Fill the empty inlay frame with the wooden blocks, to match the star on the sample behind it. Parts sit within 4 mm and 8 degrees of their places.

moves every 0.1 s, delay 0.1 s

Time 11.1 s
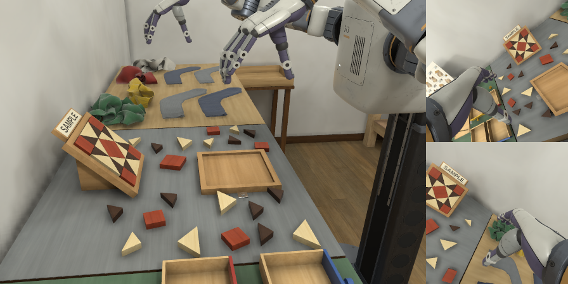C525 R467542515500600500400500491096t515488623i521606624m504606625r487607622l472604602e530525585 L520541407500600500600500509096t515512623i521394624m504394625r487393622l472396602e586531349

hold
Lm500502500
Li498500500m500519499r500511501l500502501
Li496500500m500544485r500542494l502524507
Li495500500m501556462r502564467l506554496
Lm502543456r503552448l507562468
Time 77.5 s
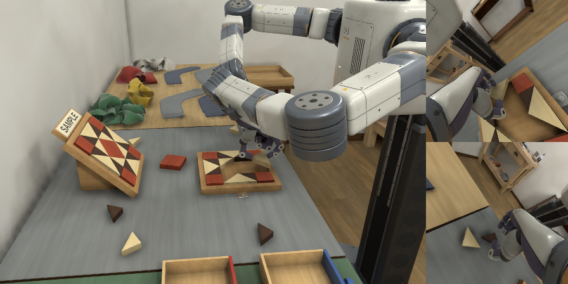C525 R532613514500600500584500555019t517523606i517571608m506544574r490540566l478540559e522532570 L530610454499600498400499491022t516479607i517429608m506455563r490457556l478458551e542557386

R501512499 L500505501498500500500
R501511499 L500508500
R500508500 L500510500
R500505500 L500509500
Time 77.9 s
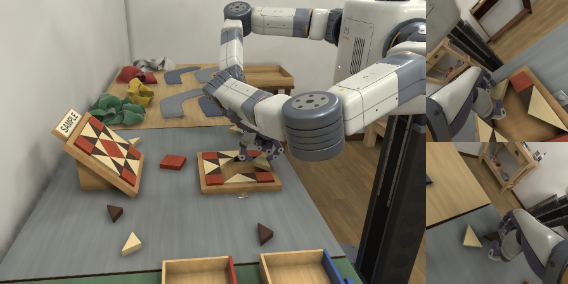C525 R532617514500600500584500555019t517523606i517571608m506544574r490540566l478540559e521535569 L530613454499600496400499491022t516479607i517429608m506455563r490457556l478458551e542559387

R500503500 L501506500
L501503500
hold
L500501500
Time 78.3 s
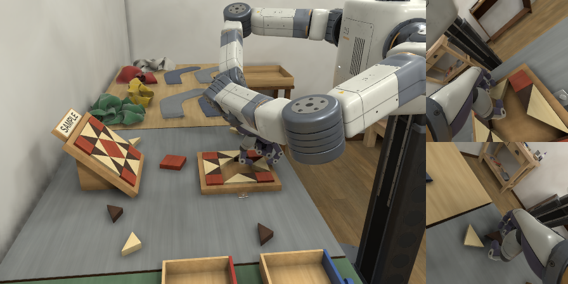C525 R532618514500600500584500555019t517523606i517571608m506544574r490540566l478540559e521536569 L530615454499600496400499491022t516479607i517429608m506455563r490457556l478458551e542559387

hold
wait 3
Rt501505500i501495499 Lt500497499i500504499
R500499500 Lt501500500i500501500
Ri500495500 Lt500502500i500498500
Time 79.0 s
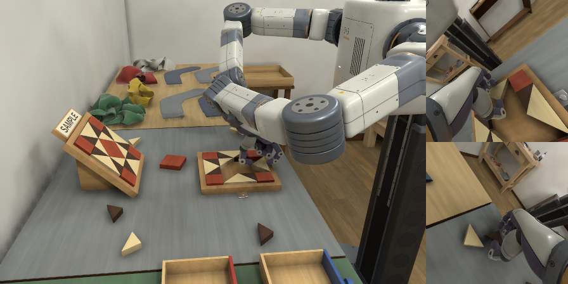C525 R532618514500600500584500555018t517523606i517570608m506544574r490540566l478540559e521535569 L530615454499600496400499491022t516479607i517429608m506455563r490457556l478458551e542559387

Ri500495500 Lt499504500i500496500
Rt500498500i500499500
Rt500500499i501497498m500500499r500500499l501500499 Lt500501500m500501504r500501504l500501502
Rt500504498i501496497m500500497r500500497l501500497 Lm500502507l501503503
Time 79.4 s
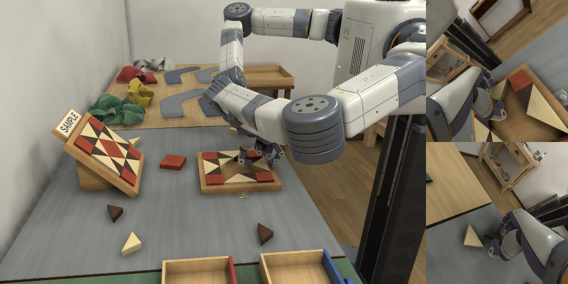C525 R532618514500600500584500555014t517526606i517565608m506544574r490540566l478540559e521535569 L530615454499600496400499491028t516483607i517425608m506455563r490457556l478458551e542560387

Rt500507498i501494498 Lm500501509r500502507l500502505
R500495499m500500497r500500497 L500494500t500499499l500501503
R500486499i501493498m500500497r500500497l500500498 L500485500m500499504r500499503l500500502
R499477492500492499500m500500497l500500498 L493477496500491500500m500500502r500500502l501500502
